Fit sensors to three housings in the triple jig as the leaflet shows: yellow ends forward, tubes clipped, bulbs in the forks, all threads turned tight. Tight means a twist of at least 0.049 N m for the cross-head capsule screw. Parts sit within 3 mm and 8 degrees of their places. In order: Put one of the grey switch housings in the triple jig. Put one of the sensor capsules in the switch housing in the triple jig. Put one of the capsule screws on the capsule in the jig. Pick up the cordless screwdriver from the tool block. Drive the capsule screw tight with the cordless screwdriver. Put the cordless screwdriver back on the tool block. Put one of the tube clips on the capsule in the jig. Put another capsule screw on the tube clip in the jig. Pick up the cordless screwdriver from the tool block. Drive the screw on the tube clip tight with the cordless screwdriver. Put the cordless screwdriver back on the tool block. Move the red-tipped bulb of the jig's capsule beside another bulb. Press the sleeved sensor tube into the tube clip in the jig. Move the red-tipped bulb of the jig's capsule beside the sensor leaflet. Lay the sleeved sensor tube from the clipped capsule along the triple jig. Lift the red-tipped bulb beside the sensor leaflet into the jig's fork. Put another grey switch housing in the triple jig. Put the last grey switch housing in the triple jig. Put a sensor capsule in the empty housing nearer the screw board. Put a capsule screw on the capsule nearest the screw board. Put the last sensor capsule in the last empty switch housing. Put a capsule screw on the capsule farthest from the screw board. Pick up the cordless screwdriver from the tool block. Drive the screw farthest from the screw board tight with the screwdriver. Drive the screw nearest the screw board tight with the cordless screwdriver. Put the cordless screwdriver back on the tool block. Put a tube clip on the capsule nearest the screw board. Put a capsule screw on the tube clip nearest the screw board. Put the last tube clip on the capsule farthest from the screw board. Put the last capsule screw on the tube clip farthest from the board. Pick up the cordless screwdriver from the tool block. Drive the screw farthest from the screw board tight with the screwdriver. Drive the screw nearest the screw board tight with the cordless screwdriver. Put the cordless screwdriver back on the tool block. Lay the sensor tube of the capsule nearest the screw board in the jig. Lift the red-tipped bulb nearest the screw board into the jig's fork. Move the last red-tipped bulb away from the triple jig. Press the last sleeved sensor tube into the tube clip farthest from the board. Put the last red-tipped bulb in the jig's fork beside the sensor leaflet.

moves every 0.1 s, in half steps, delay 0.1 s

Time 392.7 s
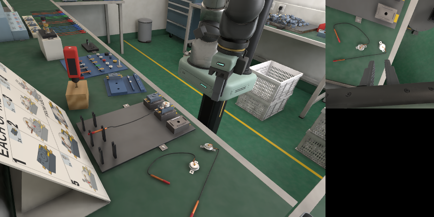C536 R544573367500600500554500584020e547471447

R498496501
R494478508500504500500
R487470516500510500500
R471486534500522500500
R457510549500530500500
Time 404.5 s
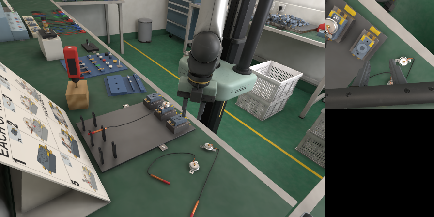C536 R533602380500600500599500483039e545476439

R513502487500466500500
R514502486500464500500
R513504484500464500500
R511504485500466500500
R513504487500466500500
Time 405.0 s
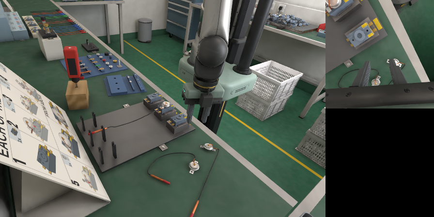C536 R537603376500600500598500518039e544477436

R513504484500464500500
R514504483500464500500
R513504484500466500500
R513502487500466500500
R511504485500466500500
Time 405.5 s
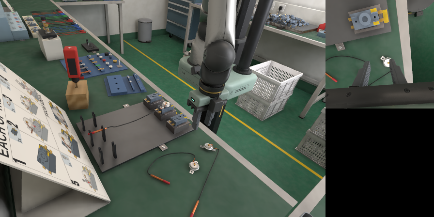C536 R540604371500600500587500549039e542479433

R513504484500466500500
R513504484500466500500
R514502486500464500500
R513504487500464500500
R513516487500466500500
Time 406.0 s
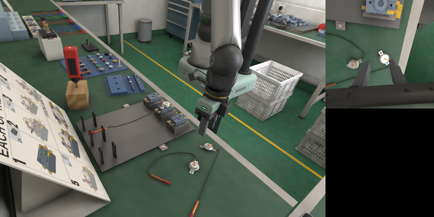C536 R544605367500600500566500576039e540482431

R510534487500470500500
R508546491499478498500
R503548495
R502536499
R500516500
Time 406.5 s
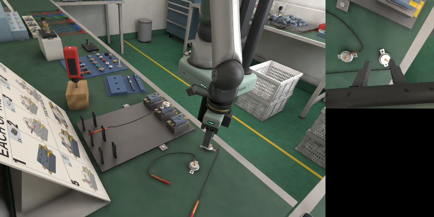C536 R546614365501600500546500589039e538488424

hold
hold
hold
R505504503500492500500
R511510507500484500500
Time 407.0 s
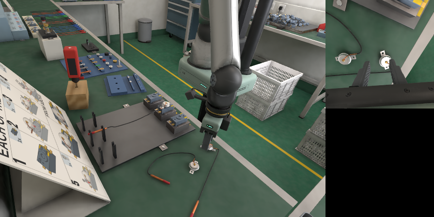C536 R546616365500600500546500589039e538489423

R512514508500482500500
R511518507498482501500
R508526506500484500500
R505528503501488502500
R500520500
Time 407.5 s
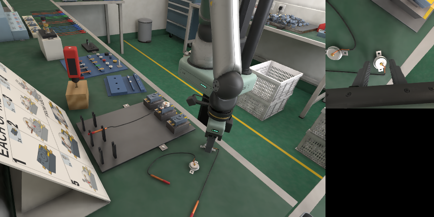C536 R549622367500600500531500595039e537490421

R500508500
hold
hold
R500500500499500498481
hold
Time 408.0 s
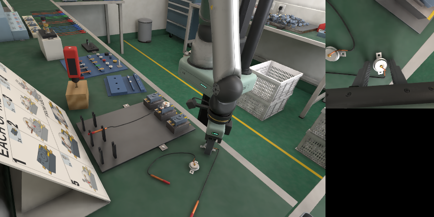C536 R549623367500600500530500596036e538492419

R500500500500500500500
hold
hold
hold
R500482500
R500460500
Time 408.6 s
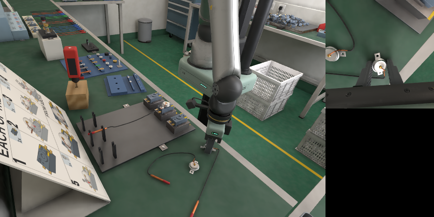C536 R549623367500600500530500596029e538492419

R500432500
R500410500
R500398500
R500394500
R500394500
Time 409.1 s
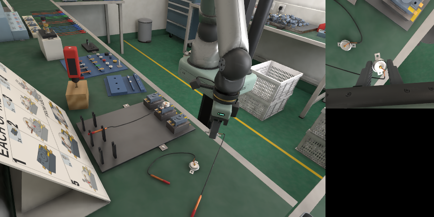C536 R549603367500600499530501596029e538482431

R500394503502502499500
R494396508502510499500
R486404517501518502500
R479432525501528502500
R475462529502534499500
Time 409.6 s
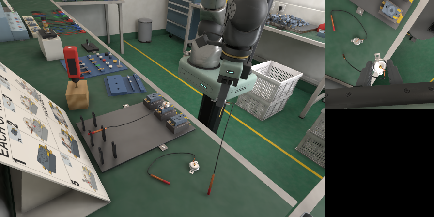C536 R547574369500600500536500593029e543472448

R473480530503536497500
R473488533503536500500
R474492532503536500500
R474492532502536499500
R472492532502536499500
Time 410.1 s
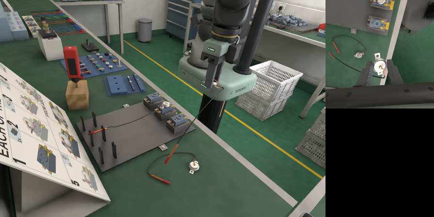C536 R540568377501600502566498575029e546468456

R473492533502536499500
R474492532502536499500
R474490532502536499500
R474490532502536499500
R474490532503536500500
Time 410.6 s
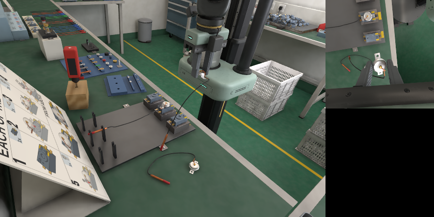C536 R533565386503600502588496548029e549466463

R472492532503536500500
R474492532502536499500
R474490532500536500500
R475492529500532500500
R486496517500520500500
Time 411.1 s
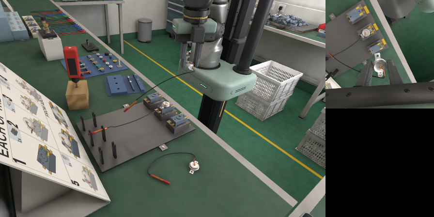C536 R526563395504600502599496515029e551464470

hold
R500500500
hold
hold
R487496513500516497500
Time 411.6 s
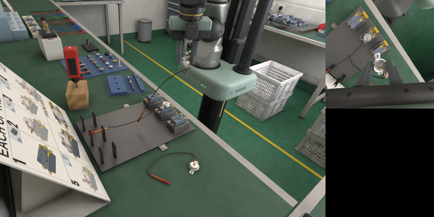C536 R524562397504600502600495506029e552464471

R476492528500532497500
R473490533499536498500
R476490531500536500500
R473490530502536499500
R473490533500536497500
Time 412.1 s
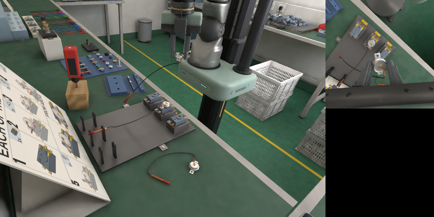C536 R518561403506600500598494480029e554463475

R474492532500536497500
R474492532500536500500
R473492530500536500500
R473490530500536497500
R473492530500536497500
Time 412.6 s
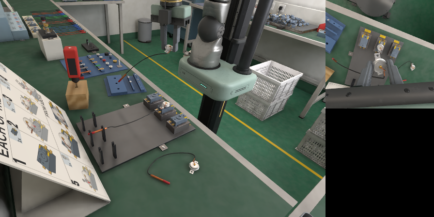C536 R511558411507600498587493451029e557463479

R473494530500536500500
R475508529500534500500
R476528528500532500500
R481554521500524500500
R487572513500514500500
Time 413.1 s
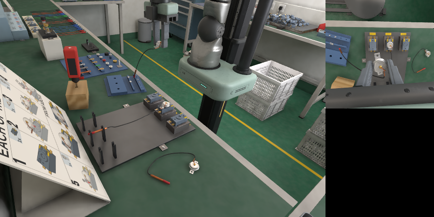C536 R503560420508600495563491423029e557463481

R494578505500506500500
R500576503
R501574502
R500574500
R500574500
